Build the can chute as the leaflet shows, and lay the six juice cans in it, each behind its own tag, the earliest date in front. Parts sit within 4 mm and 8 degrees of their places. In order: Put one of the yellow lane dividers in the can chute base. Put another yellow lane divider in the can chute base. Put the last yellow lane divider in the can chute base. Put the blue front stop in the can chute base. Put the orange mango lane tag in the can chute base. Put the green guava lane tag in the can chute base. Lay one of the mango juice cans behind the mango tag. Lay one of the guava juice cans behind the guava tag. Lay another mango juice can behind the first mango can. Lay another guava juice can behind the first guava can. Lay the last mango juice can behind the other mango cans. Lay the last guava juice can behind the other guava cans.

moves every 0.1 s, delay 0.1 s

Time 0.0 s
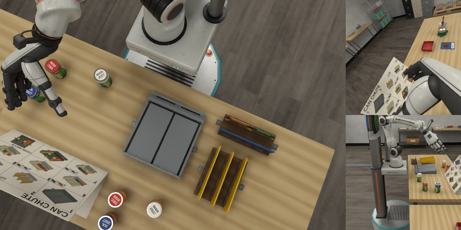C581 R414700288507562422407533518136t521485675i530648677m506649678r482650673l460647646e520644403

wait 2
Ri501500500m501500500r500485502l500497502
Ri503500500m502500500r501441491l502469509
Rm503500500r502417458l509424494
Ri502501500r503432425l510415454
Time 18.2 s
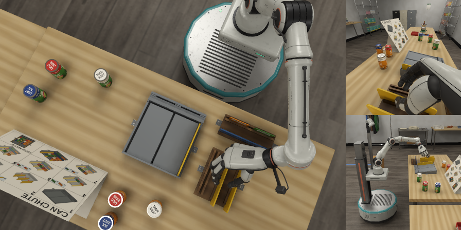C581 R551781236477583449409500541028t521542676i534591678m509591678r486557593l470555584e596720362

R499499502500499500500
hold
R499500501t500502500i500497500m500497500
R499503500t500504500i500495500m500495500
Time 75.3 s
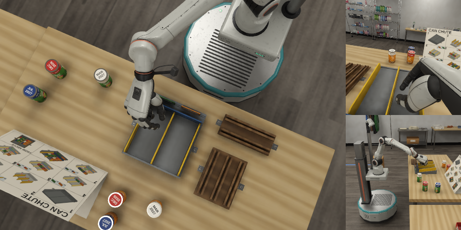C581 R491782291538587469447493416004t521548677i522586679m509562607r486557594l470555584e564708398

Rt501451501i507543502m497554565
Rt501454496i510540495m499581551
Rt501471495i508525495m502557524
Ri505516496m503532502
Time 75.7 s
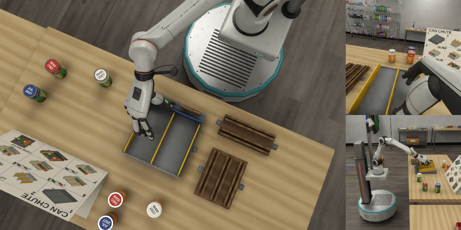C581 R491782291538587469447493416119t521492678i530637680m506629679r486557594l470555584e564708398

Rm502513499
hold
hold
B501500500
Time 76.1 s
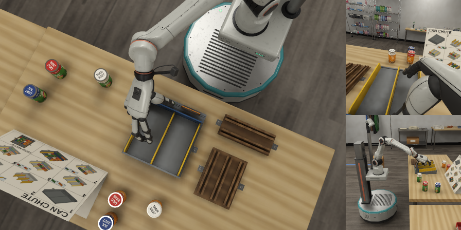C581 R491782291538587469447493416136t522485675i534647677m509648678r486557594l470555584e564708398

B508498500
B522495500
B537492501
B549489501
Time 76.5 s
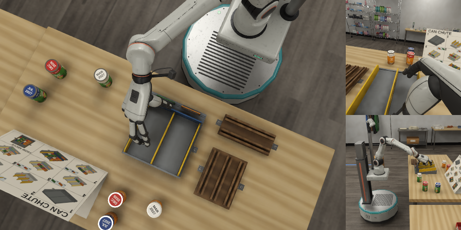C581 R488781286538587468446493416136t522484675i534647678m509648678r486557594l470555584e562708395

B553488500
B554488500
B549489501
R501499501 B540492501
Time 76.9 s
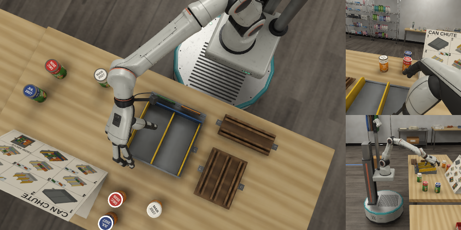C581 R474782266538587469447493416136t522484675i534647677m509649678r486557594l470555584e548708376

B527495500
B512497500
hold
hold
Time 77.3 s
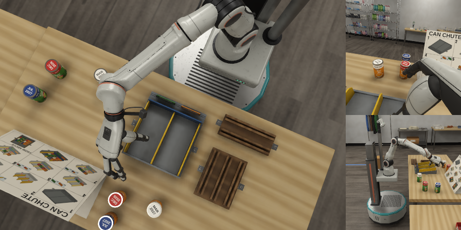C581 R468782258538587469447494415136t522484675i534647677m509649678r486557594l470555584e541708366

hold
hold
hold
hold
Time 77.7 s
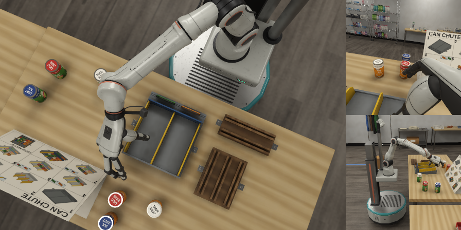C581 R468782258538587469447493416136t522484675i534647677m509649678r486557594l470555584e541708366

hold
R501498498500499502500t500509502i500495501m500496500
R500498494500497506500t500515502i500489501m500490500
R500497490501495510500t500514501i500490500m500489500
R500496487502494513500t500510499m500489499
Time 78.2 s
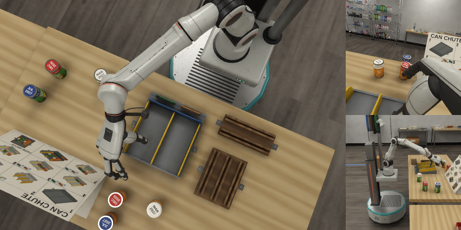C581 R468781256534589471450490414121t522496677i533637680m509641678r486557594l470555584e541708365

R501496486501493515500t500509500i500494499m500489500
R501496486501492516500t500511500i500490500m500488500
R501496488501492516500t499512500i500490500m500488500
R501496488501492516500t500510500i500490500m500488500
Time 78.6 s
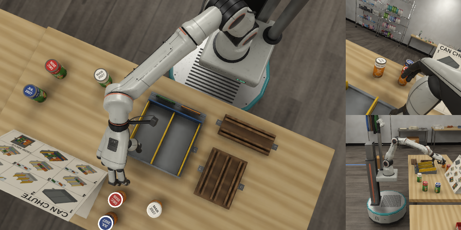C581 R467780250516596476463483408096t522510677i533627678m509626678r486557594l470555584e542708363

R501496488501492516500t500507500i500490500m500490500
R501497489501493516500t500502500i500496500m500495500
R501497489501493516500t500502500i500496500m500497500
R502497489501492516500t500500499i500499500
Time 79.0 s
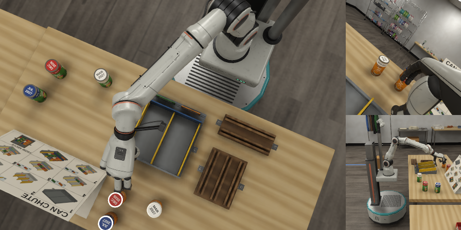C581 R466780245495598478480478405077t521518677i533617678m509615678r486557594l470555584e545708362

R502498490501492516500t500505499i500497499m500496499r500500498l500500498
R501498490501492515500t499500500i500500499m500499500r500500501l501500500
R501498490501492516500i500499500m500501500r500500501l500500501
R501498490501492516500t500498500
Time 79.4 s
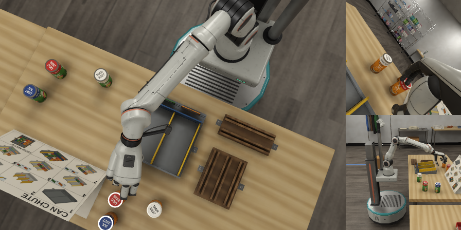C581 R465779240474594479497477403073t521520676i533615678m509613678r486557593l470555584e547707361

R502498490501492516500
R501499490501492516500
R501500489501492516500
R500499490501492516500
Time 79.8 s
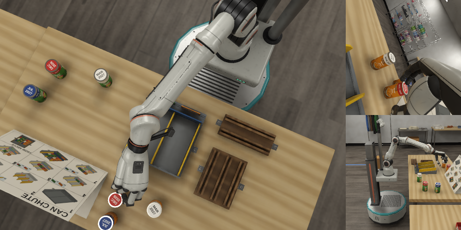C581 R464778235455586476515481403075t521518676i533614678m509614678r486557594l469555585e549707360

R500498490501492516500
R500499489501492516500
R499500489501492515500
R499500488501492515500
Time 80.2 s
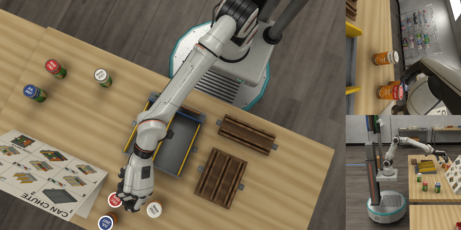C581 R463778229439573471531488406075t521518676i533614678m509614678r486557594l469555585e550707359

R499498488501493515500
R499498488501493515500
R499498491501495511500
R499499494500496507500
